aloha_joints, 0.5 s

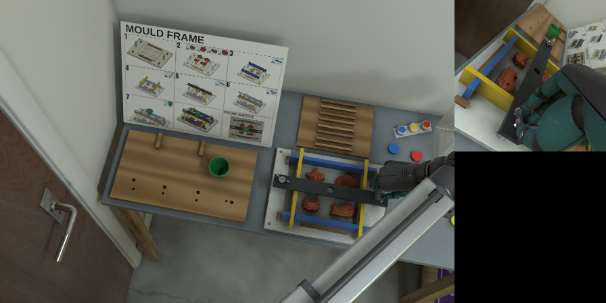R joints 39 84 321 31 -107 -124, 657 -387 76, 0 3 -100, 4 100 3, 8, tips 14 35 121, 23 60 122, 6 57 122, -8 29 64, -17 31 56. Torso joints 672. Base. Camera 165 -93 1318, 40 8 -92, 18 -98 -1
[0.683, 1.468, 0.321, 0.547, -1.865, -2.159, 0.08, 0.014, 0.035, 0.121, 0.023, 0.060, 0.122, 0.006, 0.057, 0.122, -0.008, 0.029, 0.064, -0.017, 0.031, 0.056, 0.672, 0.000, 0.000, 0.000]

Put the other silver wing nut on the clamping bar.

[0.702, 1.458, 0.306, 0.605, -1.770, -2.023, 0.00, 0.016, 0.048, 0.117, 0.022, 0.051, 0.119, 0.006, 0.052, 0.120, -0.008, 0.029, 0.063, -0.017, 0.031, 0.057, 0.672, 0.000, 0.000, 0.000]
